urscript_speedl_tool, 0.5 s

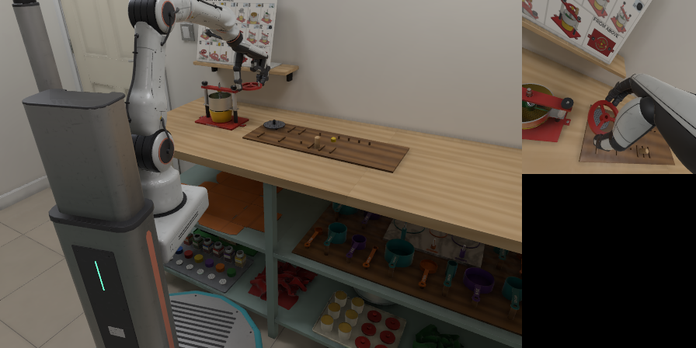R -56 430 1576, 1 100 0, 75 -1 66, 88, tips 21 11 177, 34 121 178, 9 121 178, -14 60 80, -31 59 72. Base. Camera 1495, -1 48 88, 100 3 0

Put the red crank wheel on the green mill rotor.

speedl(in_tool([0.222, -0.042, -0.033, 0.00, 0.00, 0.01]), a=5)
rq_move(117)
set_thumb([0.000, 0.000, 0.000])
set_index([0.000, 0.000, 0.000])
set_middle([0.000, 0.000, 0.000])
set_ring([0.000, 0.000, 0.000])
set_little([0.000, 0.000, 0.000])
set_base([0.000, 0.000, 0.000])
